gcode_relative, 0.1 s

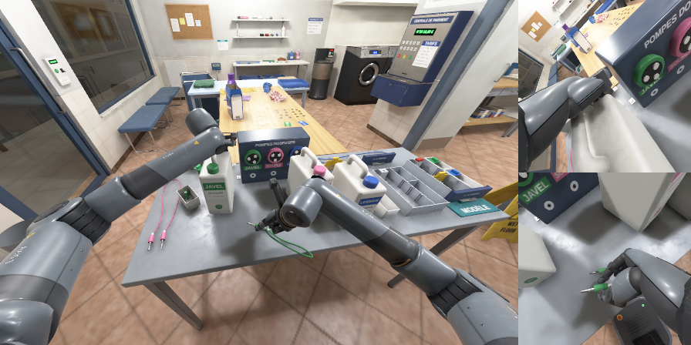R 466 10 957, -2 74 -68, 58 -54 -61, 1, tips 13 34 123, 24 57 125, 6 45 64, -14 43 57. L 702 179 1059, 0 0 -100, -100 -7 0, 0, tips 58 -90 67, 27 -87 125, 6 -88 124, -16 -89 121. Base. Camera 135 3 1460, 77 4 -63, 4 -100 0

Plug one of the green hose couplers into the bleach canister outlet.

T1 G91 G1 X4.3 Y14.6 Z0.4 A0.5 B2.1 C-5.1 S0.2
T1 M100 (thumb) 0.3 1.1 -0.6
